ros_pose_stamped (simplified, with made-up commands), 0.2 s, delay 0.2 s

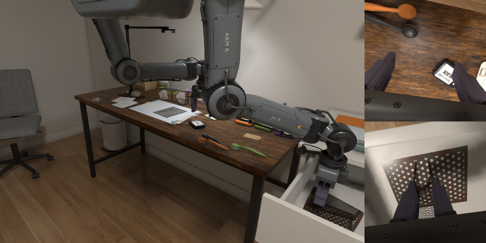R 318 -470 12, -1 1 -100, 100 4 -1, 25. L 463 100 123, 0 0 -100, 0 100 0, 94. Base. Camera -407 -526 491, 70 61 -37, 66 -75 1
right_pose: {position: {x: 0.3183, y: -0.4701, z: 0.0118}, orientation: {x: -0.691, y: -0.723, z: 0.000, w: 0.004}}
right_gripper: {position: 0.0250}
left_pose: {position: {x: 0.4627, y: 0.1001, z: 0.1232}, orientation: {x: 0.000, y: 1.000, z: 0.000, w: 0.000}}
left_gripper: {position: 0.0940}
base: {forward: 0.0000, left: 0.0000, turn_left: 0.000}

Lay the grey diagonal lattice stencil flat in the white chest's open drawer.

right_pose: {position: {x: 0.3189, y: -0.4703, z: -0.0015}, orientation: {x: -0.691, y: -0.723, z: -0.001, w: -0.001}}
right_gripper: {position: 0.0660}
left_pose: {position: {x: 0.4625, y: 0.0998, z: 0.1229}, orientation: {x: 0.000, y: 1.000, z: 0.000, w: 0.000}}
base: {forward: 0.0000, left: 0.0001, turn_left: 0.000}
